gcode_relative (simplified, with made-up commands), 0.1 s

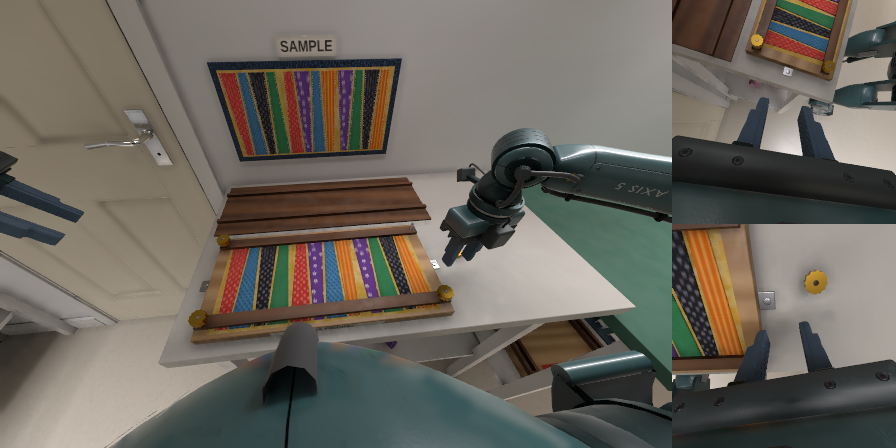R 339 -285 62, 0 0 -100, 15 -99 0, 35. L 385 342 193, 3 -57 -82, -100 -6 0, 35. Base. Head -8 45. Camera 110 -12 415, 70 -10 -71, -14 -99 0

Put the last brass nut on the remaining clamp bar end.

T1 G91 G1 X11.1 Y-9.3 Z-1.9 A-0.1 B0.2 C-0.8 S35.3
